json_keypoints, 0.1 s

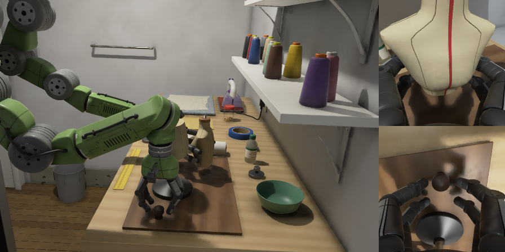R 484 -211 941, 0 0 -100, -97 26 0, 41, tips 18 -29 147, 18 29 146, -18 28 147, -18 -29 147. L 636 16 996, 78 -56 -28, -58 -81 0, 86, tips 18 53 147, 18 -49 146, -18 -45 146, -18 46 147. Base. Camera 460 -918 1410, 13 94 -33, 99 -12 4
{"right": {"points": [483.9, -210.7, 1061.2, 513.4, -218.8, 941.1, 454.0, -202.9, 941.2], "thumb": [18.4, -28.6, 146.8], "index": [18.4, 28.9, 146.3], "middle": [-18.4, 28.5, 146.8], "ring": [-18.4, -29.0, 146.8]}, "left": {"points": [542.1, 82.8, 1029.1, 605.2, -27.2, 996.0, 666.5, 58.8, 995.5], "thumb": [18.2, 52.8, 146.6], "index": [18.4, -48.8, 146.5], "middle": [-18.4, -45.4, 146.1], "ring": [-18.4, 46.2, 146.6]}, "base": [0.0, 0.0, 0.000]}

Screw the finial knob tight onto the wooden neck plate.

{"right": {"points": [484.0, -211.3, 1061.4, 503.7, -216.8, 941.4, 464.1, -206.2, 941.5], "thumb": [18.4, -16.6, 146.8], "index": [18.4, 17.9, 146.3], "middle": [-18.4, 16.5, 146.8], "ring": [-18.4, -17.0, 146.8]}, "left": {"points": [542.3, 82.6, 1029.3, 609.7, -21.4, 996.3, 662.4, 52.5, 995.7], "thumb": [18.4, 13.8, 141.6], "index": [19.4, 4.2, 131.5], "middle": [-17.4, 6.6, 128.1], "ring": [-17.4, -4.8, 128.6]}}
